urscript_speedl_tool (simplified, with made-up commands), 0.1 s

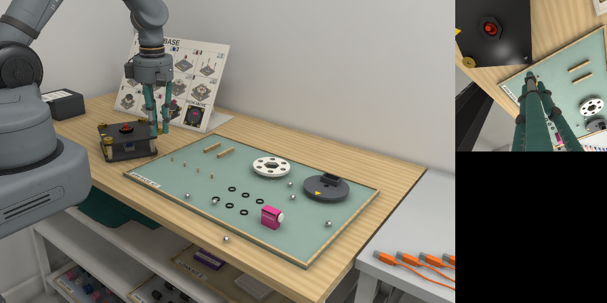R -186 419 1015, 1 100 -1, 45 0 89, 24. Camera 1319, 0 43 90, 100 -1 0

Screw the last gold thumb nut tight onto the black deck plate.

speedl(in_tool([0.118, 0.076, 0.008, 0.01, 0.05, -0.72]), a=5)
rq_move(255)
